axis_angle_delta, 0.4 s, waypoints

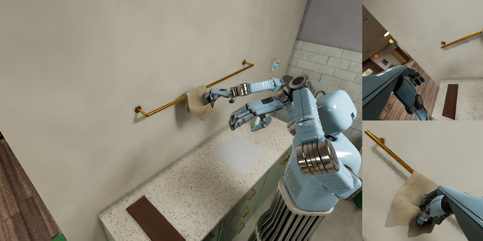R 466 -503 1448, 15 -11 -98, 80 -57 19, 2, tips 17 74 125, 25 91 127, 6 94 127, -11 91 123, -28 93 106. L 365 -26 1630, 0 0 -100, -100 0 0, 108, tips 16 -23 126, 25 -155 127, 7 -155 127, -11 -156 122, -28 -156 103. Camera 632 714 2171, 2 -82 -58, -100 -2 0

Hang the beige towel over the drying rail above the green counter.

right position: 1.4 -1.4 -2.6; rotation: 0.44 0.90 0.00 1.0; gripper: 0.0; thumb: 0.1 1.6 -0.5; index: -0.3 -1.1 -0.5; middle: 0.0 -0.7 -0.2; ring: 0.0 0.0 0.0; little: 0.0 0.0 0.0
left position: 0.0 0.0 0.0
